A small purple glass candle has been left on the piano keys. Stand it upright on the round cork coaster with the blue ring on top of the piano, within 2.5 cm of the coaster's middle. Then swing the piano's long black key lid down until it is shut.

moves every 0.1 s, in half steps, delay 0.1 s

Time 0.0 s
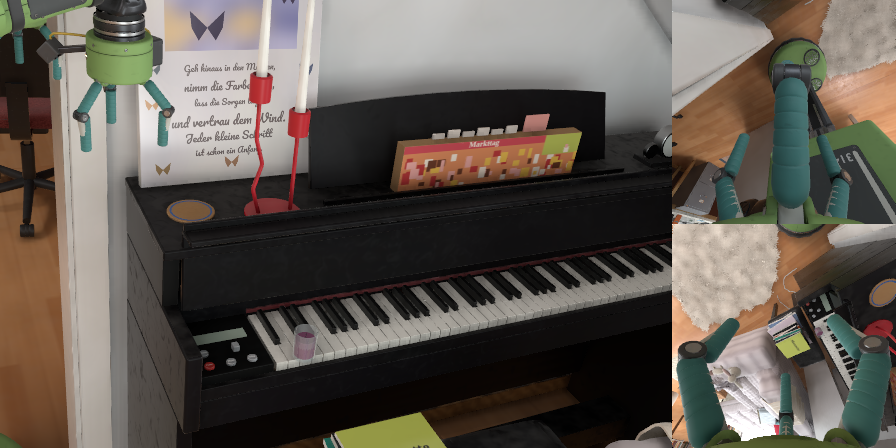C529 R440616504500600500456500590102e391575456 L381627583500600500543500410102e339551636

hold
R500506500 L500506500
R500520500e500518500 L500520500e500518500
R500538500e500538500 L500538500e502536501
R500554500e501554498 L500554500e502552501
R500560500e501558498 L502560501e502556501
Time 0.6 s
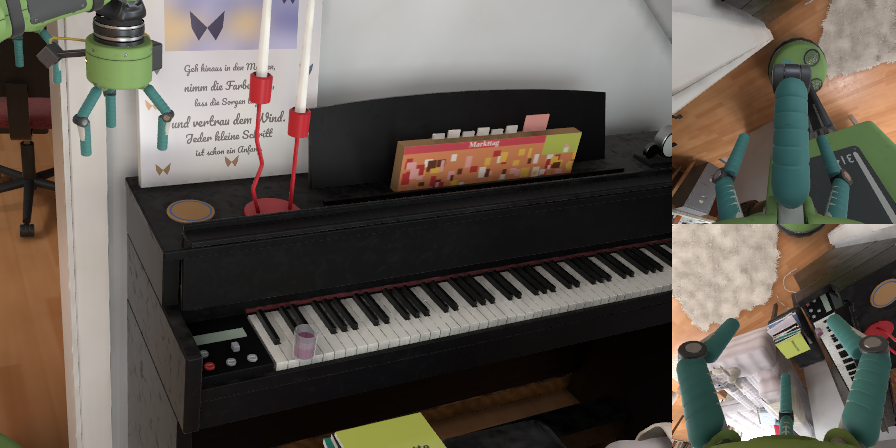C529 R440619504500600500456500590102e392577456 L381629583500600500543500410102e339553636

R500556500e500556500 L500556500e500556500
R500542500e499546502 L500542500e496548500
hold
R500508500
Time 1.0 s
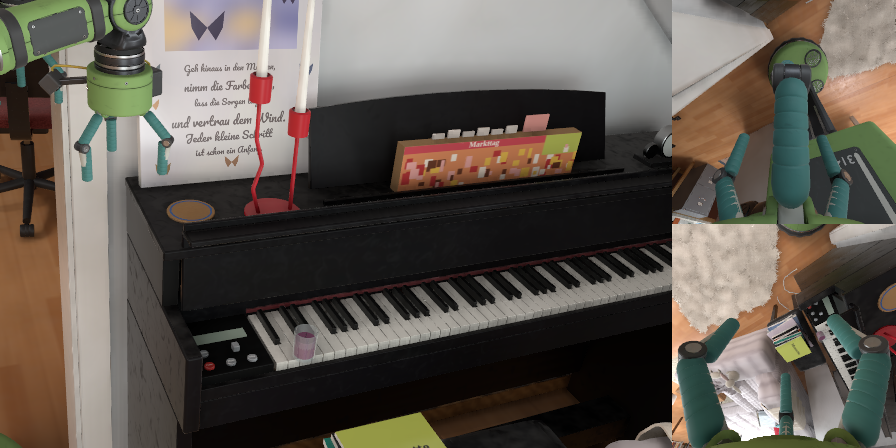C529 R440628504500600500456500590102e392586456 L381638583500600500543500410102e340562636

hold
hold
hold
R503522499503514495500
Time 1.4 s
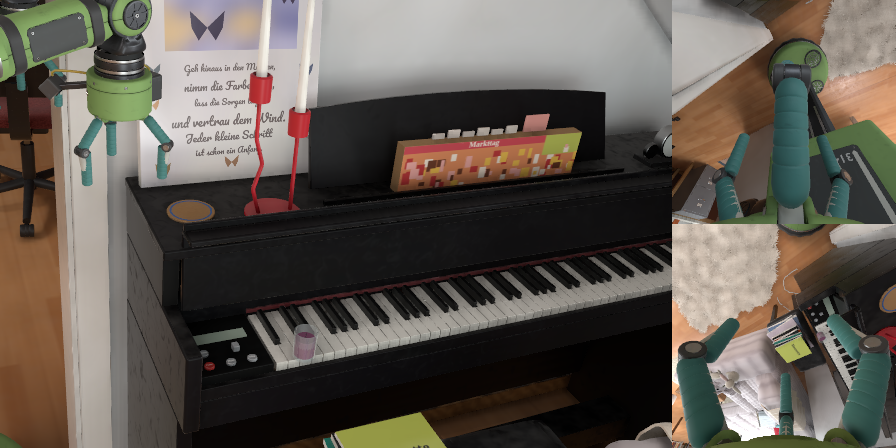C529 R440629504500600500456500590102e392587456 L381639583500600500543500410102e339563636

R504548500508530489500
R509586500516554479500
R513610500522570475496
R516610504526572477500
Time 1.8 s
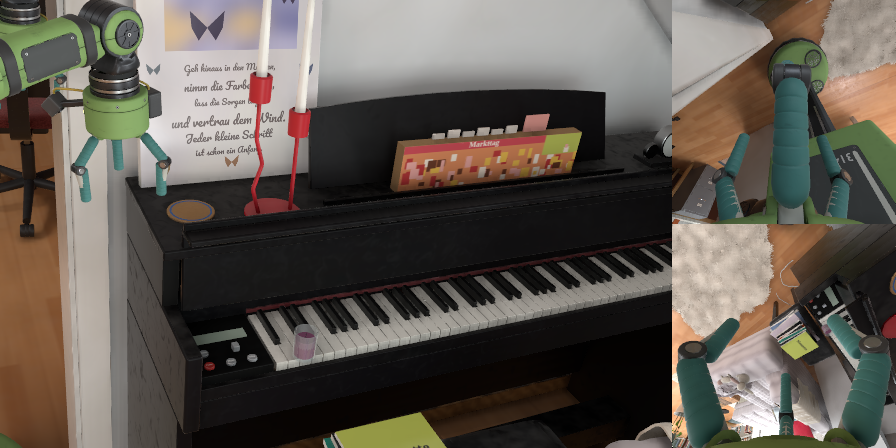C529 R441637504508600504473498596102e391592452 L381639583500600500543500410102e339563636

R518592509525564482500e502624458
R518574514522554484500e501596473
R515566515520548488500e485546481
R518570514522552489500
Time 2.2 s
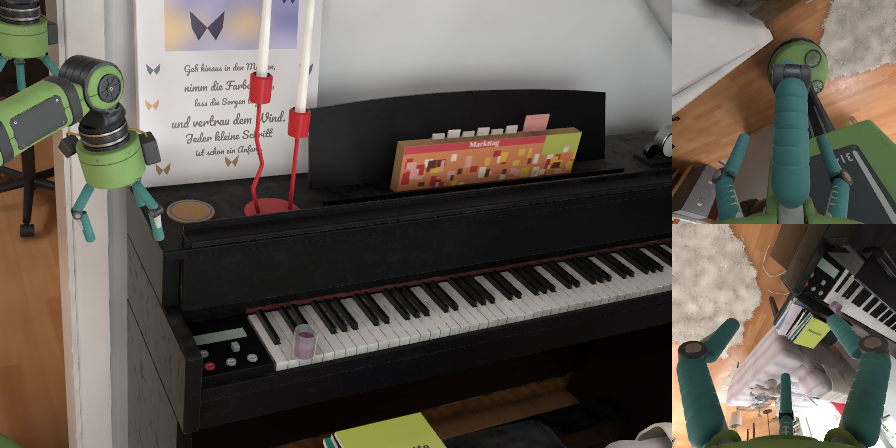C529 R444652505521597513507486599102e390612445 L381639583500600500543500410102e339563636

R527588514533570488500
R538608518544590489500
R550618522555604490497
R558616528561608496496
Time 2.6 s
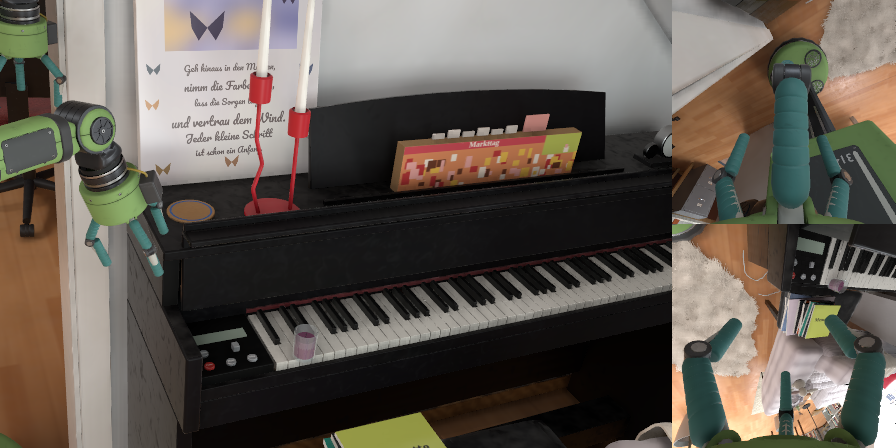C529 R449666508533592519543468584096e386611443 L380639583500600500543500410102e339563636

R564608534565608500500
R570600539568606504500
R575594542571606508500
R580586545573604511497
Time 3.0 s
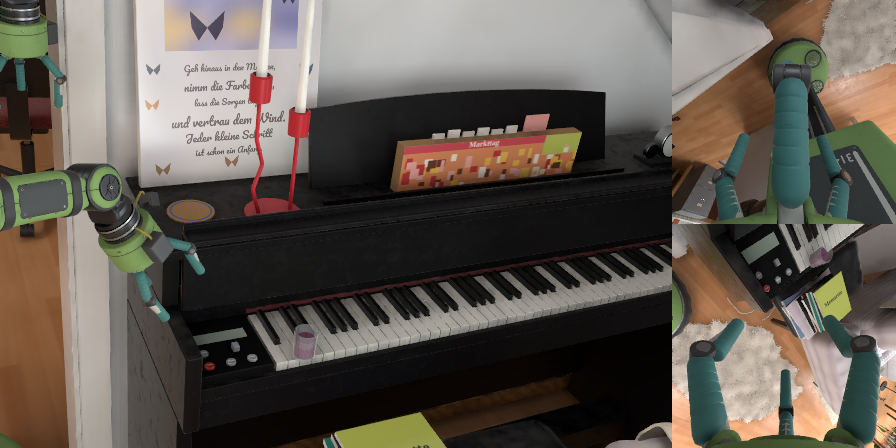C529 R459683513546585527579447531094e390618443 L381639583500600500543500410102e339563636

R586580547575602517500
R591572550576600519500
R595564555576598524500
R599556557576598527500
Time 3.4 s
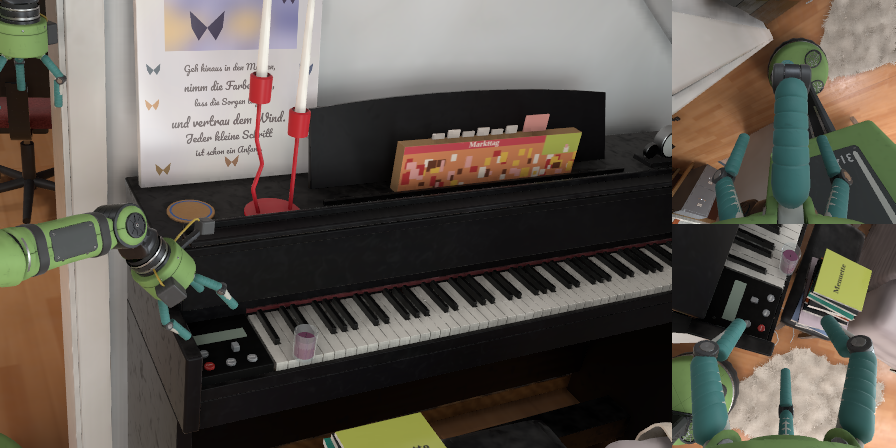C529 R473695521555577532582456464091e398636448 L381639583500600500543500410102e339563636

R603550558577596529500
R605546558576594531497
R602540556574588532500
R593532551566580530497
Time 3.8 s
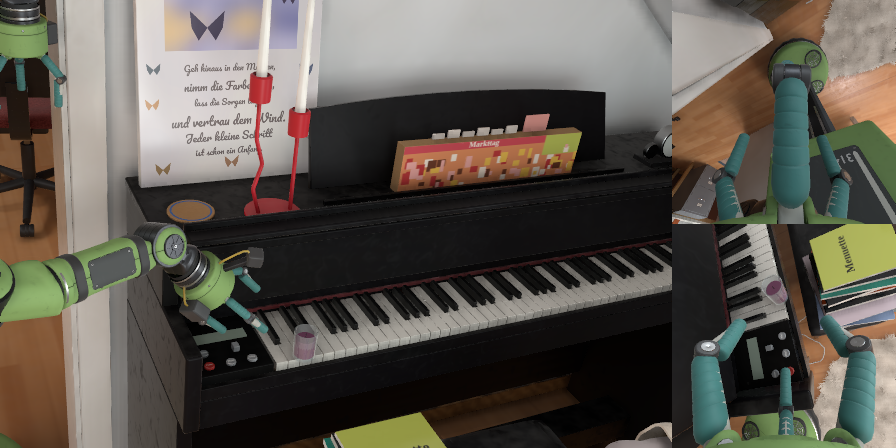C529 R489702531560573534555494417088e405655460 L381639583500600500543500410102e339563636

R579524544556566527500
R563520535545554522500
R546514524534540518500
R532512517523528512500
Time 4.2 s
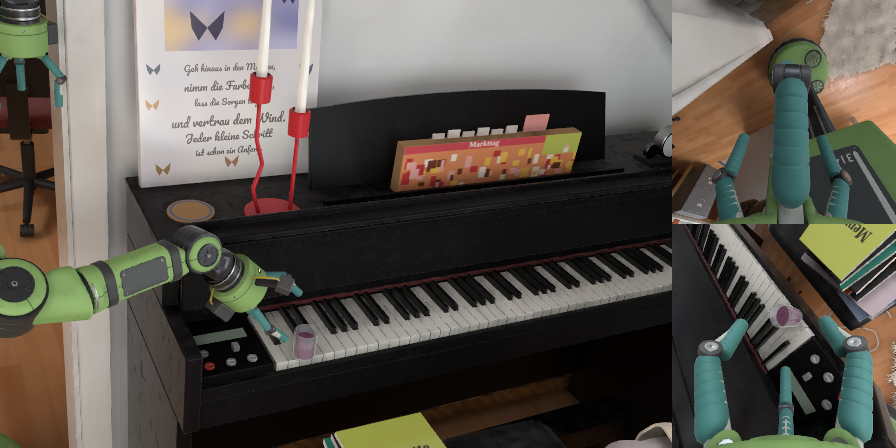C529 R501706539561571535521527406087e410666475 L381639583500600500543500410102e339563636

hold
R508504502
hold
hold
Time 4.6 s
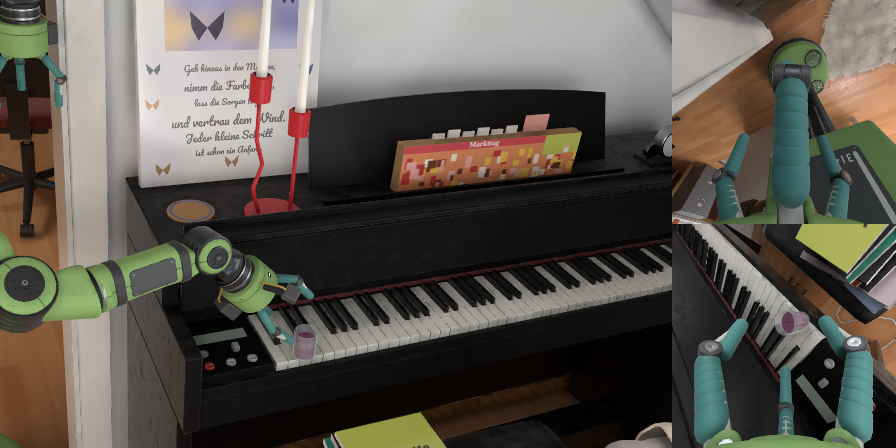C529 R504707540562571534512535407087e411668481 L381639583500600500543500410102e339563636

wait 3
R507512508
R518526518
R530542529
R540554535
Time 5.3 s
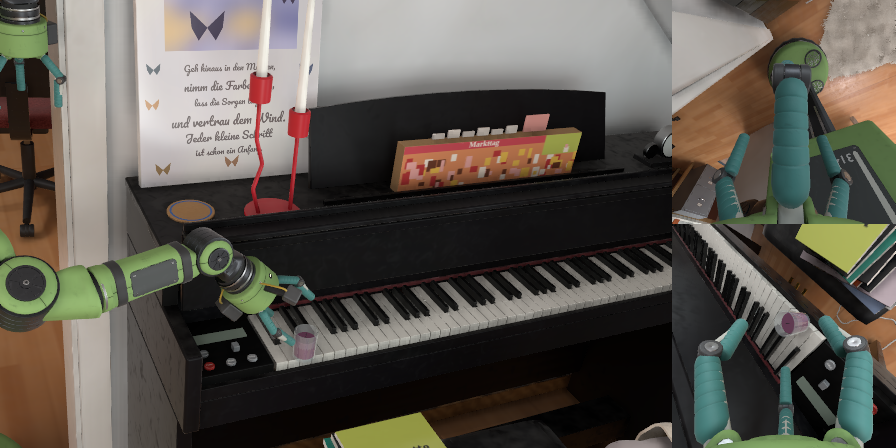C529 R505708541562571534511535407087e412668482 L380639583500600500543500410102e339563636

R544558537
R544556532
R537546524
R531536519
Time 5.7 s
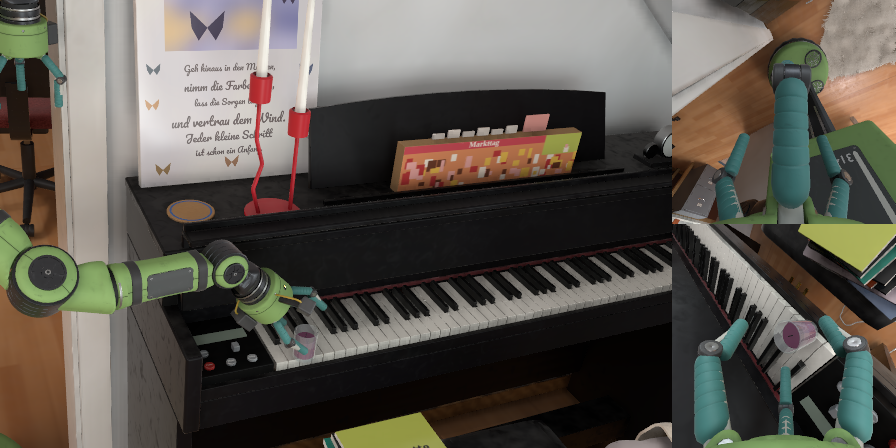C529 R512717546561571535511535407087e415670494 L381639583500600500543500410102e339563636

R523526512
R516518508
R509512505
hold
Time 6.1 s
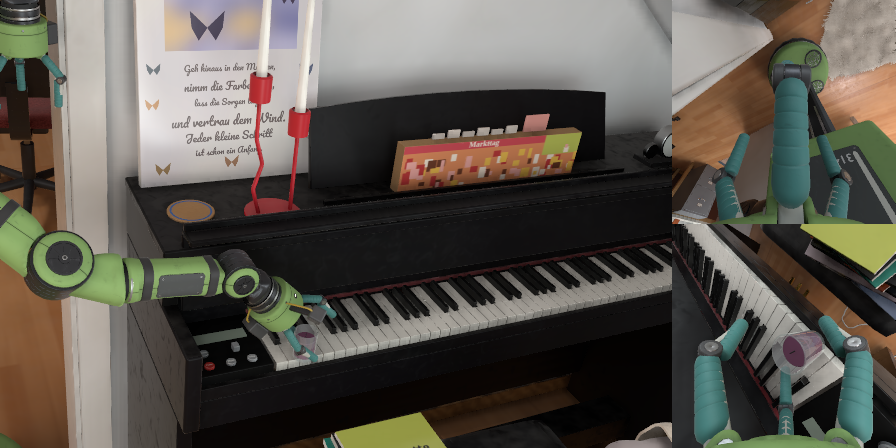C529 R516722549561571534511535407087e418668502 L381639583500600500543500410102e339563636

hold
hold
hold
R500500500501500498460
R500500500500500500460
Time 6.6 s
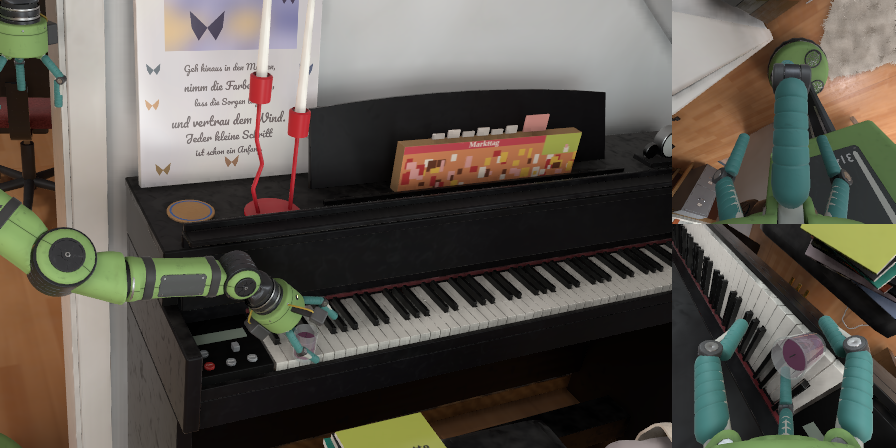C529 R517723549562571534511535407087e418668503 L381639583500600500543500410102e339563636

R500500500500500500460
R501500498500500500460
R500500500500500500460
R500500500500500500490
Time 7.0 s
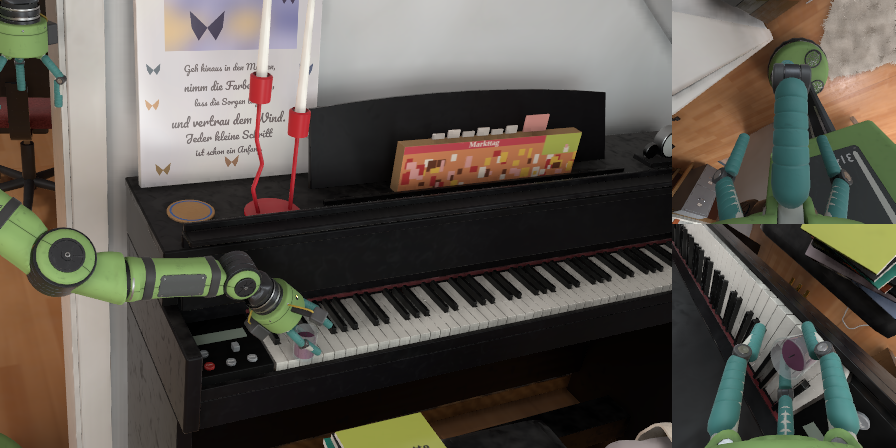C529 R517723549562571534511535407048e418668503 L381639583500600500543500410102e339563636

R500488500500500500490
R499468497500500500490
R494438495
R486408488
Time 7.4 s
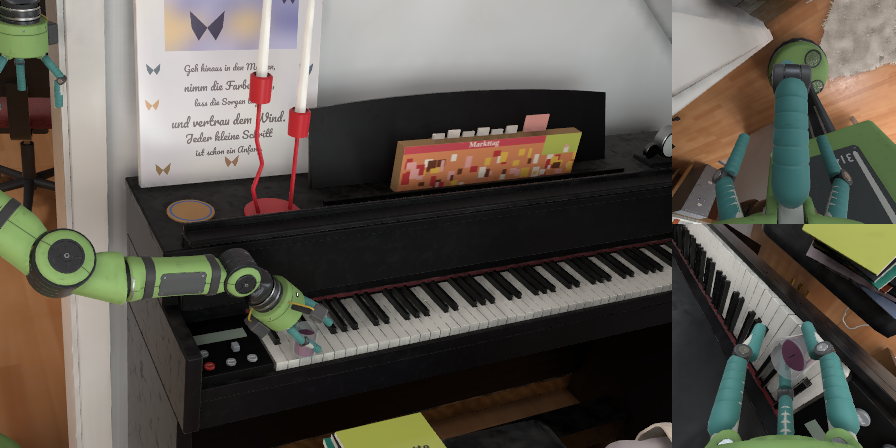C529 R517720549562571534511535407048e418668502 L381639583500600500543500410102e339563636

R474384484500498500500
R466370480500496500500
R456366477502494501500
R450368476502494501500
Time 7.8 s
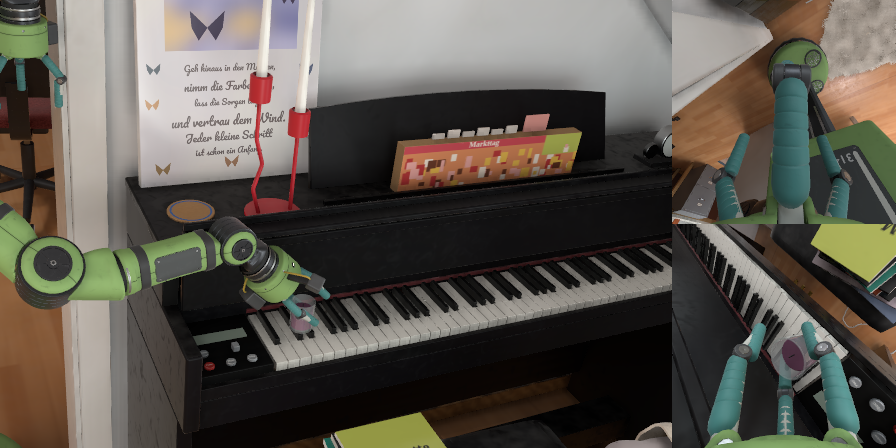C529 R513703546562570535512535407048e418666492 L381639583500600500543500410102e339563636

R444370473502492501500
R442370472
R438372476500492500500
R434372483500492500500
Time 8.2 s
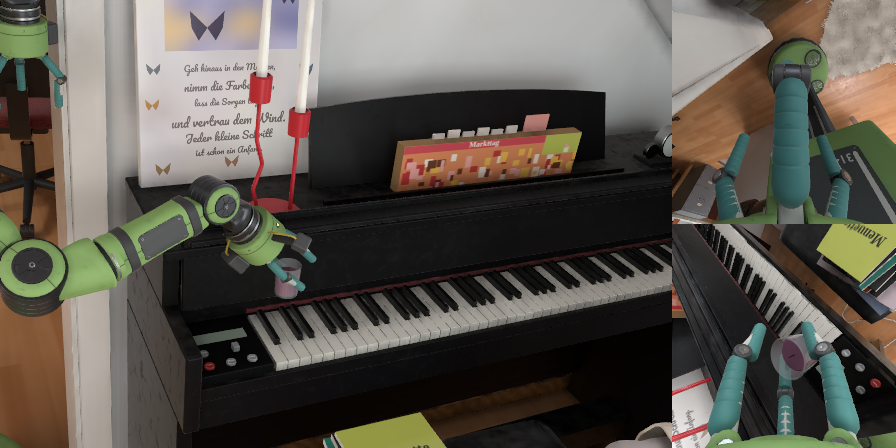C529 R504682542561570537515536408048e416660480 L381639583500600500543500410102e339563636

R426380499499490502500
R416390519499490502500
R407412544499488502500
R403434569500488500500
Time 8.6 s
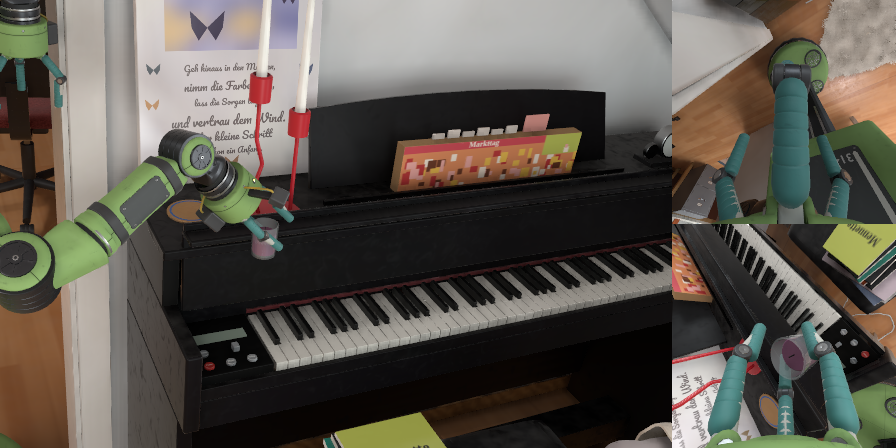C529 R492664542559570540520535409048e416654473 L381639583500600500543500410102e339563636

R402458588500488500500
R403478603502488501500
R406492611502488501500
R408502614502488501500
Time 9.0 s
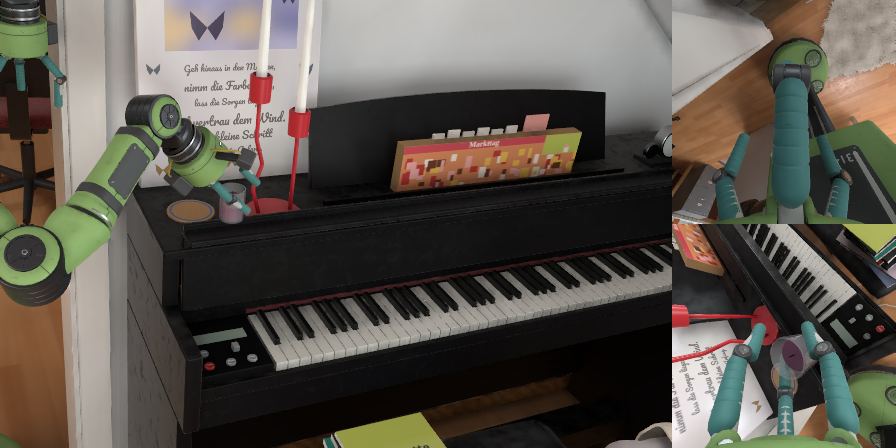C529 R477657555556570543525535410048e418653476 L381639583500600500543500410102e339563636

R414510613500488500500
R417518610500488500500
R429524601500488500500
R442530585500490500500
